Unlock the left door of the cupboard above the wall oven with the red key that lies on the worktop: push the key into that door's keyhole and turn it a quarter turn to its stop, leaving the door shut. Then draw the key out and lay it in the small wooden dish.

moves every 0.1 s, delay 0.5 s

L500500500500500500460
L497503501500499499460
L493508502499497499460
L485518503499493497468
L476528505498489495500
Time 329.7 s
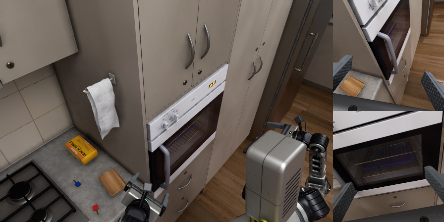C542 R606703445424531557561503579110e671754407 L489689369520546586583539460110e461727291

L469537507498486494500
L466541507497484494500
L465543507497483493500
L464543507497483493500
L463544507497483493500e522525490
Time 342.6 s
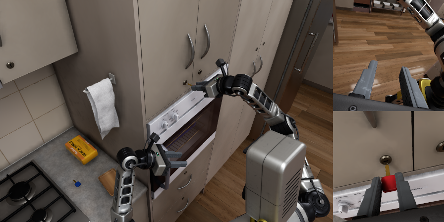C542 R530656463433547558566500576023e618681431 L517689395587540530536492407036e463732347

R497500502
R498500502
hold
hold
hold
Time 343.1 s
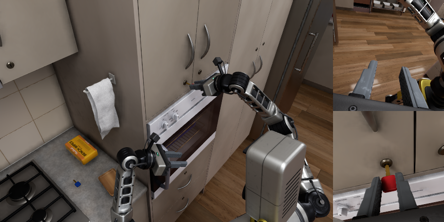C542 R528656464435549558566500575023e615680430 L517689395587540530536492407036e463732347

R498500502
R495500505
R493500506
R492500506
R493499506
R494499505
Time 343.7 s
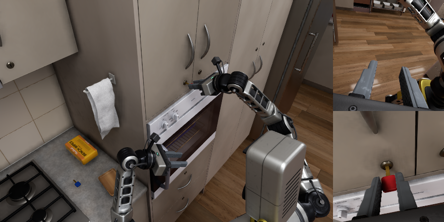C542 R527656465435549558566500575023e614680430 L517689395587540530536492407036e463732347

R496500503
hold
hold
hold
R499500501504500498500
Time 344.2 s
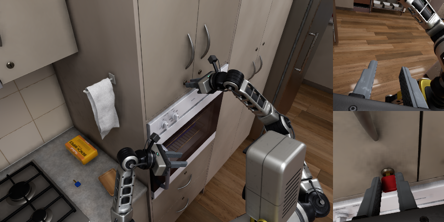C542 R524656468435549558566500575023e611679428 L517689395587540530536492407036e463732347

R499500500507500494500
R499500500511500491500
R499500500513500489500
R499500500514500488500
R498499500514500488500
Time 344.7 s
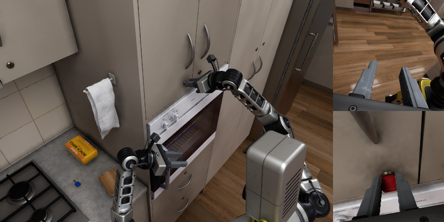C542 R523656469435549558566499575023e610679428 L517689395587540530536492407036e463732347

R498499500515500488500
R498500500515500488500
R498500500515500488500
R498500500514499488500
R498500500514499488500
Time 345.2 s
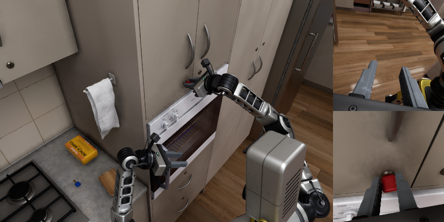C542 R523656469444547568564471572023e609676427 L517689395587540530536492407036e463732347

R498500500514499488500
R498500500514500488500
R498500500515500488500
R498500500515500488500
R498500500514499488500
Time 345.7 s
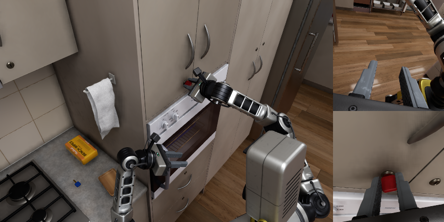C542 R522656468454539580554441560023e609674425 L517689395587540530536492407036e463732347

R498500500514499488500
R498500500514499488500
R498500500515500488500
R498501500515500488500
R498501500514499488500
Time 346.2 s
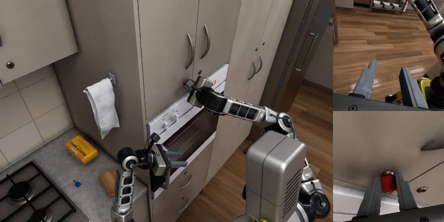C542 R522656468461526588538417541023e609673424 L517689395587540530536492407036e463732347

R498501500514499487500
R498501500514500487500
R498501500514500488500
R498501500514499488500
R498501500513499488500
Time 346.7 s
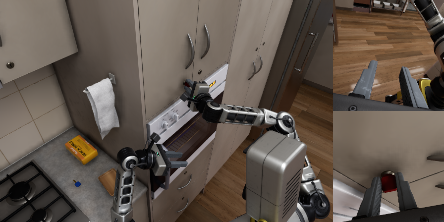C542 R522657468465510593517403517023e610671424 L517689395587540530536492407036e463732347

R498501500511500490500
R498501500508500493500
R498501500504500496500
hold
hold
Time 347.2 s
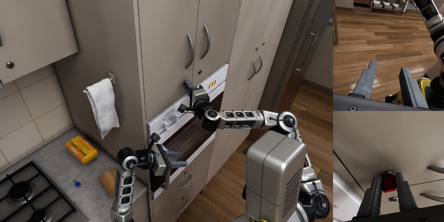C542 R522657468466494594495401491023e612670424 L517689395587540530536492407036e463732347

hold
R499500499496499503500
R500499499492499507500
R500499499490499509500
R501499499490500509500
R504499496494500506500
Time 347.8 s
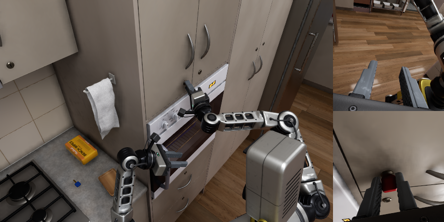C542 R522657468466488593486403483023e613670424 L517689395587540530536492407036e463732347

R508500493
R511500491
R514500488
R519499484499500501500
R523500479497499502500
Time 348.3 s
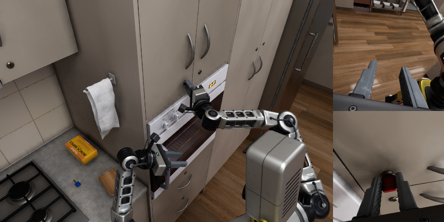C542 R522657468466497594497400496023e612670424 L517689395587540530536492407036e463732347

R522505473492496502500
R518510469487493501500
R510513470484491500500
R503515473484490500500
R499516474484489499500
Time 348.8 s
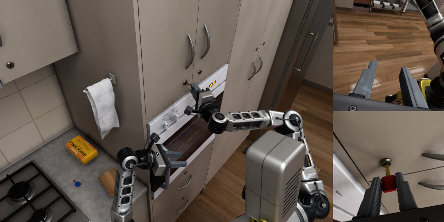C542 R529657462466498594500400498023e618669424 L517689395587540530536492407036e463732347

R498516475484488499500
R499515475484488499500 L500499500502500501500
R499515474484489499500 L501499501503500501500
R499515473484489499500 L502498501505499501500
R499515473484488499500 L503497501508499502500
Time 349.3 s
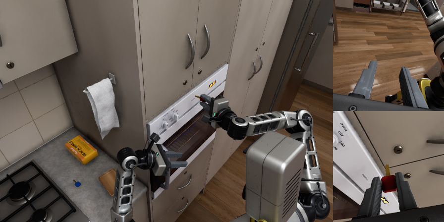C542 R536662447454517587501402520023e627669426 L517689395587540530536492407036e463732347

R500515474485488499500 L504496501511499504500
R500514473485489499500 L505496502512498504500
R500514473484489499500 L505495502513498504500
R500514473484488499500 L505495502514498504500
R501514473484488499500 L506494502514498504500
